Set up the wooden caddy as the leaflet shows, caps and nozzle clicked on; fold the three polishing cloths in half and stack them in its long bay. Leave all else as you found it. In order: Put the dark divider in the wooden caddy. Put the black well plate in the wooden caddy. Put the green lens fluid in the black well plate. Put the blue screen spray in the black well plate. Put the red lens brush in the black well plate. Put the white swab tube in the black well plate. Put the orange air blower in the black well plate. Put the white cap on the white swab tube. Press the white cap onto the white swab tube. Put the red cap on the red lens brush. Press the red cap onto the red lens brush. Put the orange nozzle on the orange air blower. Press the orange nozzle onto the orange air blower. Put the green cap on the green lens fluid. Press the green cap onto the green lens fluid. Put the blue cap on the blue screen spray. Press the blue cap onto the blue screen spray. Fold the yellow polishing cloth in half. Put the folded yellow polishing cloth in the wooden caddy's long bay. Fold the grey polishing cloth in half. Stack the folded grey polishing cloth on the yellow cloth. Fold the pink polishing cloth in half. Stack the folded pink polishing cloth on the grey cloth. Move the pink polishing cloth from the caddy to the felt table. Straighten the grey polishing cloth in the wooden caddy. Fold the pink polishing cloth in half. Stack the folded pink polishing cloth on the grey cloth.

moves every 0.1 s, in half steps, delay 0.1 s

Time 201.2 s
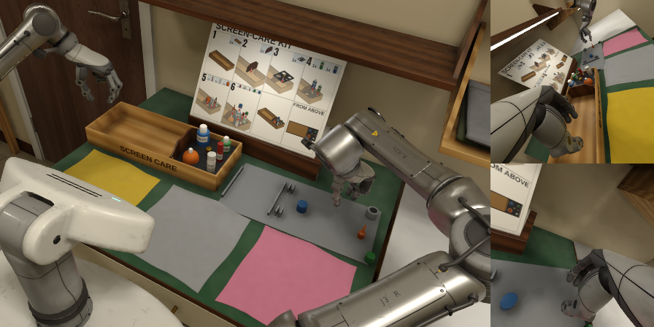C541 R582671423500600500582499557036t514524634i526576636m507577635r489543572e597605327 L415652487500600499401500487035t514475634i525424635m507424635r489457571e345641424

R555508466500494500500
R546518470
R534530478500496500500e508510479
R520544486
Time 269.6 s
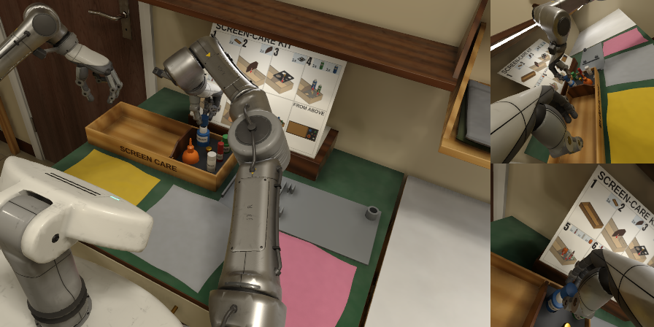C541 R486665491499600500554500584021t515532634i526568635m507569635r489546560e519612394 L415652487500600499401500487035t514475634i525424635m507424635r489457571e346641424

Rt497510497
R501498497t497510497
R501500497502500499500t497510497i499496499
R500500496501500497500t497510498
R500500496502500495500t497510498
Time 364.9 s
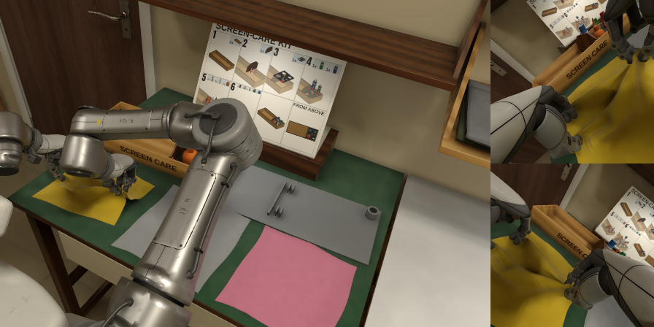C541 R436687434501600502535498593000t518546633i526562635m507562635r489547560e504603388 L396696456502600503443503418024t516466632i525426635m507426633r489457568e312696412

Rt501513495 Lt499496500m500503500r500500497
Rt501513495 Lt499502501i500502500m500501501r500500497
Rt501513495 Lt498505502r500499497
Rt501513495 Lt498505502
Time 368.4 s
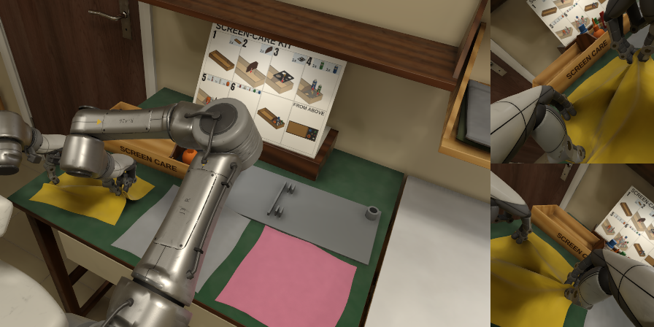C541 R436687434501600502535498593000t518546633i526562635m507562635r489547560e504603388 L396695456501600502443503418049t513484634i525418635m507419634r490456568e312696412

Rt501513495 Lt499506500i501490500m500490501
Rt501513495 Lt499506500
Rt501513495 Lt499506500
Rt501513495 Lt499506500
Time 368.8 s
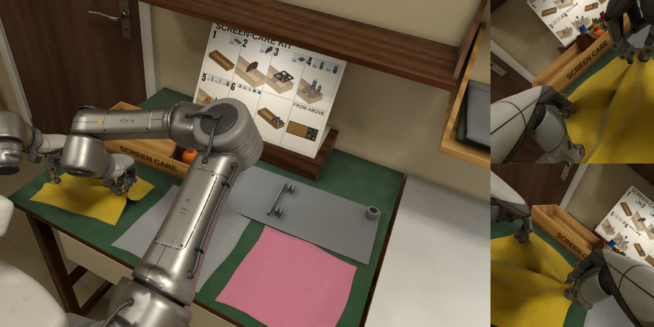C541 R437687434501600502536498593000t518546633i526562635m507562635r489547560e504603388 L396695456501600502443503418061t513486634i526409635m507410635r490456571e312696412

Rt501513495
Rt501513495 L501500496t499507500
Rt501513495 L502494495
Rt501513495 L503490497
Rt501513495 L503488497t500501500
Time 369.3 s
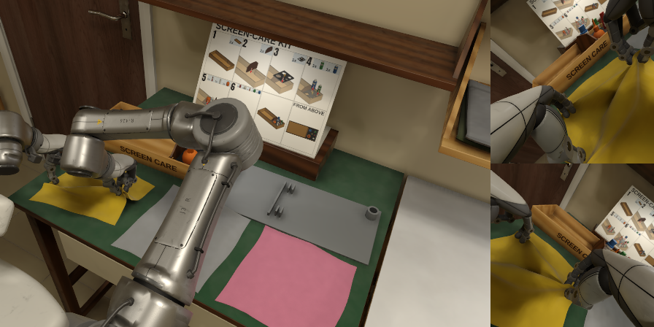C541 R437687434501600502536498593000t518546633i526562635m507562635r489547560e504603388 L396695456502600503443503418067t512493634i526409635m507410635r489456571e312696413

Rt501513495 L501490497502500499500t500497500
Rt501513495 Lt501496500
Rt501513495
Rt501513495 Lt500497500i500503500m500502500
Rt501513495 Lt501495500i500506500m500506500
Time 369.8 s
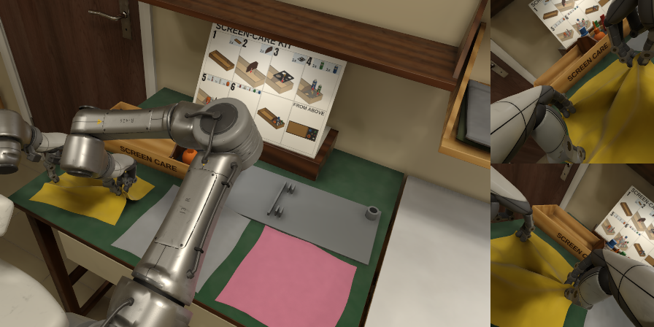C541 R437687434501600502536498593000t518546633i526562635m507562635r489547560e504603388 L396694456502600503443504418064t512490634i526409635m507410635r489456571e312695413

Rt501513495 Lt501492500i500509500m500509500
Rt501513495 Lt502490500i500510500m500511500
Rt501513495 Lt502489500i500511500m500511500
Rt501513495 Lt502490500i500505500m500505500
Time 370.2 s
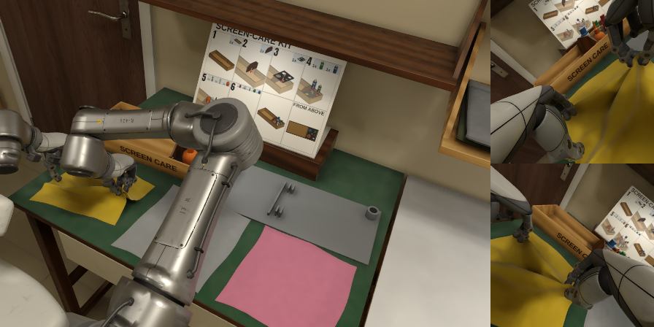C541 R437687434501600502536498593000t518546633i526562635m507562635r489547560e504603388 L396694456502600503443504418044t514480634i526420635m507420635r489456571e312695413

Rt501513495 Li500505500m500504500
Rt501513495 Lt500499500i500503500m500503500
Rt501513495 Lt500498500
Rt501513495 Lt500499500
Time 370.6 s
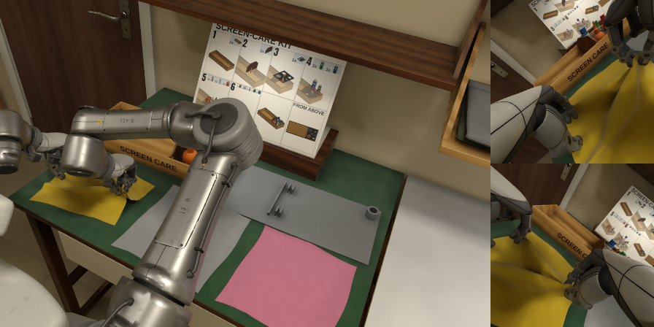C541 R437687434501600502536498593000t518546633i526562635m507562635r489547560e504603388 L396694456502600503443504418030t515473634i526426635m507426635r489456571e312695413

Rt501513495 Lt500502500
Rt501513495 Lt500499500
Rt501513495 Lt500496499i499502499m500502499
Rt501513495 Lt501488498i499506499m500505498r500500497
Rt501513495 Lt500500501i500500501m500500501r499500500
Rt501513495 Lt499500500i500499500m500500501
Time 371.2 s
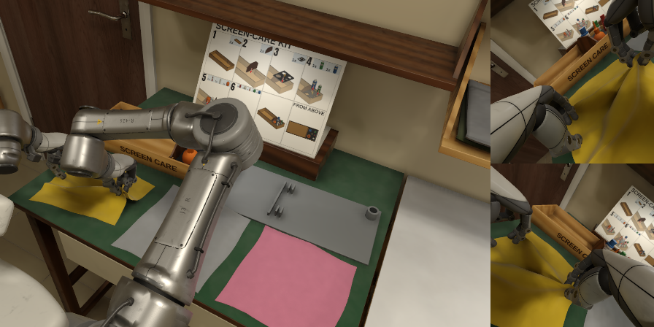C541 R437687434501600502536498593000t518546633i526562635m507562635r489547560e504603388 L396694456502600503443504418019t516466633i525431635m507430634r489456570e312695413

Rt501513495 Lt499505501i500497500m500497501r500500502
Rt501513495 Li500499500
Rt501513495 L501498497
Rt501513495
Rt501513495
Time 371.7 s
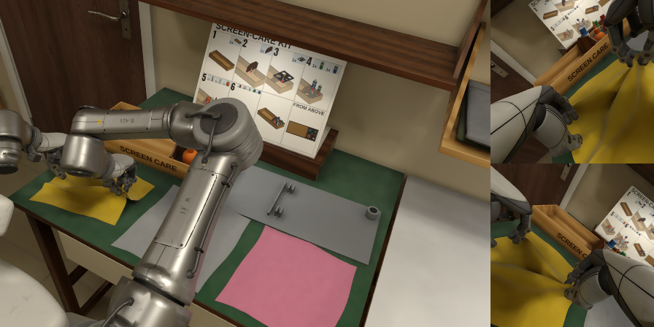C541 R437687434501600502536498593000t518546633i526562635m507562635r489547560e504603388 L396694456502600503443504418027t515471634i525428635m507427635r489456571e312695413

Rt501513495
Rt501513495
Rt501513495 L501500497
Rt501513495 L501504497
Rt501513495 L501508497
Rt501513495 L501508497
Rt501513495 L501506497
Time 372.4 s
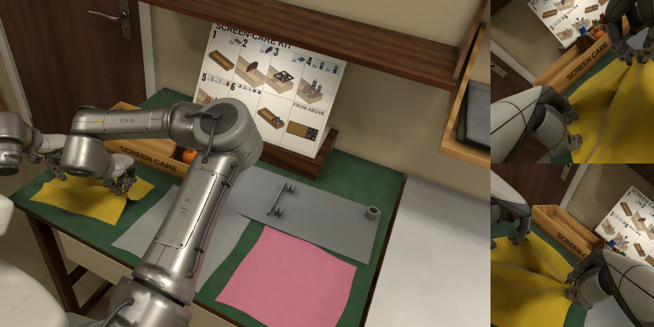C541 R437687434501600502536498593000t518546633i526562635m507562635r489547560e504603388 L396695456502600503443504418027t515471634i525428635m507427635r489456571e312696412

Rt501513495
Rt501513495 Lt500501501
Rt501513495
Rt501513495
Rt501513495
Rt501513495 Lt500500501
Rt501513495 Lt500495499i500502499m500502499r500500499
Rt501513495 Lt501490498i500505499m500505499r500500497
Rt501513495 Lt501484495i499508498m500507498
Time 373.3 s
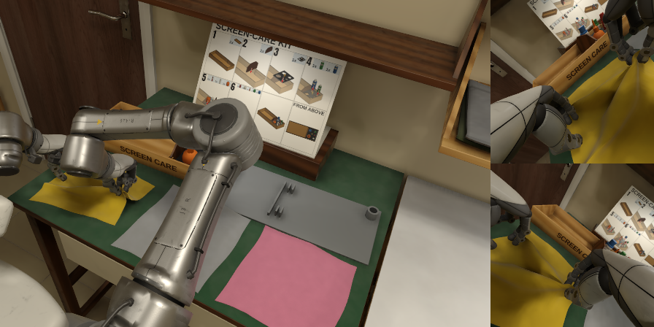C541 R437687434501600502536498593000t518546633i526562635m507562635r489547560e504603388 L396695456502600503443503418025t515470634i525429635m507428635r489456571e312696412

Rt501513495 L502504499t501488497i499505499m500505499r500500497
Rt501513495 Lt501488496i499505499m500505498r500500497
Rt501513495 Lt500493498i500504499r500500497
Rt501513495 Lt499495498m500503499r500500497
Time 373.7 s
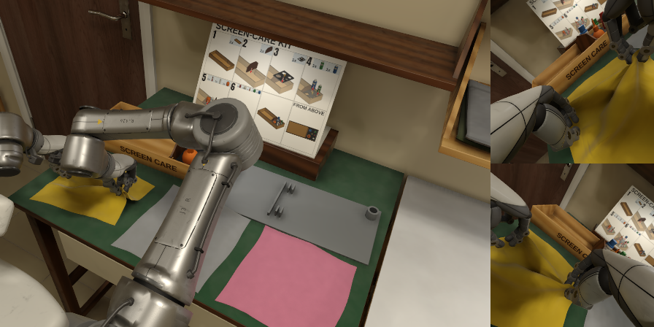C541 R437687434501600502536498593000t518546633i526562635m507562635r489547560e504603388 L397696456502600503443504418002t518454630i524436633m507436633r489456567e312697412

Rt501513495 Lt499497500i500503500m500502500r500499497
Rt501513495 Lt497514505i501493502m500495503r500500499
Rt501513495 Lt497513505i501496502m500497503r500501507
Rt501513495 Li501496502m500497502r500501506
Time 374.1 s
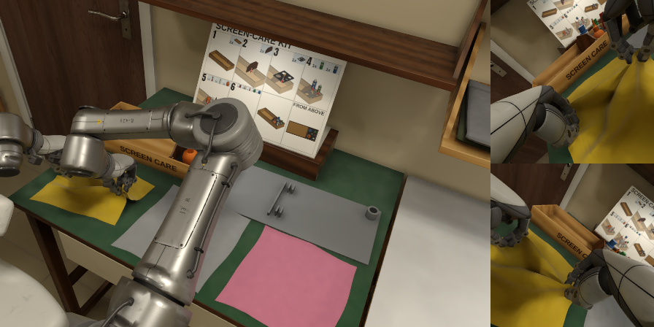C541 R437687434501600502536498593000t518546633i526562635m507562635r489547560e504603388 L397696456502600503443504418005t518457632i525436634m507435634r489456564e312697412

Rt501513495 Lt498508502m500500501r500500506
Rt501513495 Lt498508502i500500501
Rt501513495 Lt498509502
Rt501513495 Lt498510502m500499501
